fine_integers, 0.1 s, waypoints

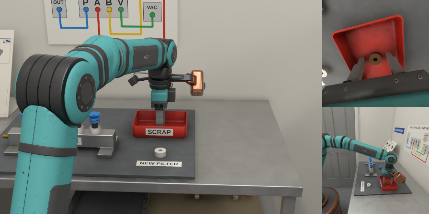R 844 75 32, 0 0 -100, 94 35 0, 55. Camera -323 -476 616, 84 39 -38, 42 -91 -1
84371,7472,3173,-17831,-25829,-17,5507

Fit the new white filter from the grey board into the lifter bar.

83897,7290,6963,-17853,-25872,7,5587
